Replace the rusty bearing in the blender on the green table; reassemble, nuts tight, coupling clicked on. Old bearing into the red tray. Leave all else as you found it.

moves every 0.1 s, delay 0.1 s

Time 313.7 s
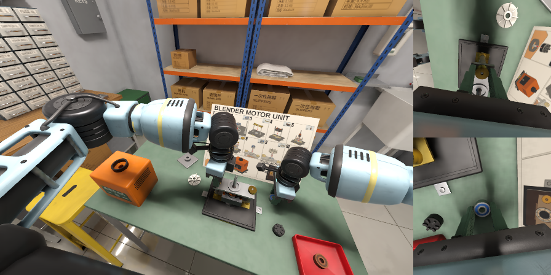C540 R567634315500600500530500595031e618552264 L512605316500600500543500590026e435541313 E512540

L500501500500553500500
L500501500499554500500
L500501500499554500500e499501500
L500501500499554500500
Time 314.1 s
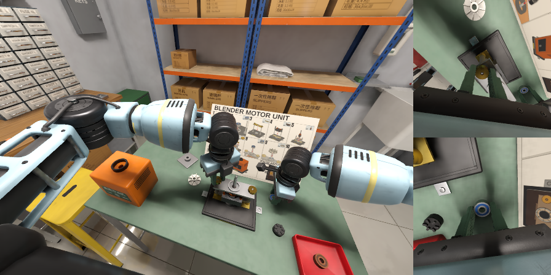C540 R567634315500600500530500595031e618552264 L512605316500600500594500534025e435542313 E512540

L500501500499554500500
L500501500499554499500e499501500
L500501500500555499500
L500501500500555500500
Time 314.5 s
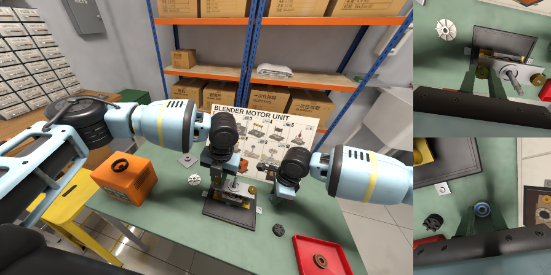C540 R567634315500600500530500595031e618552264 L512605316500600500589499454025e435542313 E512540

L499501500499554500500e500501500
L499501500499554500500
L499501500500554500500
L500501500500554500500e500500500
